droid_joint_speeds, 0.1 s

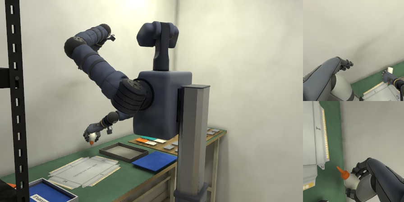R joints 56 47 -82 98 16 -43 29, 616 -202 94, 41 -28 -87, 73 66 13, 32, tips 15 22 124, 21 68 125, 4 69 126, -12 68 121, -27 66 109. L joints 121 -2 -79 68 80 -98 69, 530 -103 555, 0 0 -100, -100 0 0, 96, tips 15 12 123, 21 -106 124, 4 -106 125, -13 -107 122, -28 -104 102. Torso joints 826. Base. Camera -392 955 583, 45 -88 -15, -89 -46 3

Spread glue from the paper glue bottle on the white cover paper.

[-0.09, 0.14, 0.21, -0.10, 0.42, 0.23, 0.26, 0.82, 0.000, 0.000, 0.000, 0.000, 0.000, 0.000, 0.000, 0.000, 0.000, 0.000, 0.000, 0.000, 0.000, 0.000, 0.000, 0.00, -0.01, 0.00, -0.01, 0.00, 0.00, 0.00, 0.00, 0.000, 0.000, 0.000, 0.000, 0.000, 0.000, 0.000, 0.000, 0.000, 0.000, 0.000, 0.000, 0.000, 0.000, 0.000, 0.000, 0.000, 0.000, 0.00]
